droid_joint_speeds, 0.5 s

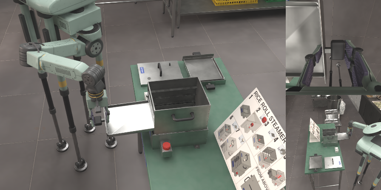R joints 90 108 -82 106 -70 92 53, 614 -267 135, 1 0 -100, -58 -81 -1, 51. Torso joints 616. Base. Camera 1440 -833 1125, -53 54 -65, 72 69 -1

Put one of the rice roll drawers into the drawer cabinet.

[-0.30, 0.07, -0.06, 0.02, 0.03, -0.07, 0.38, 0.65, 0.000, 0.000, 0.000, 0.000]
